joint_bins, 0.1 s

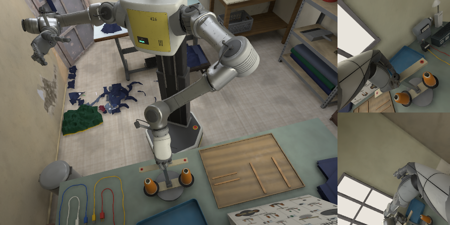R joints 26 79 -3 126 -104 22 -66, 531 -183 700, 23 97 8, 97 -22 -5, 104, tips 9 -10 133, 25 112 135, 7 113 135, -11 113 131. L joints 89 61 -112 114 46 -66 119, 673 274 308, -1 1 -100, -87 -50 1, 12, tips 15 -31 134, 17 -69 135, 7 -49 68, -12 -46 60. Torso joints 917. Base. Camera 965 495 1104, -54 -29 -79, -37 92 -9

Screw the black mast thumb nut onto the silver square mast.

128 128 128 128 129 128 128 255 128 128 128 128 128 128 128 128 128 128 128 128 131 135 120 124 120 163 96 0 128 128 128 128 128 128 128 128 128 128 128 128 128 128 128 128
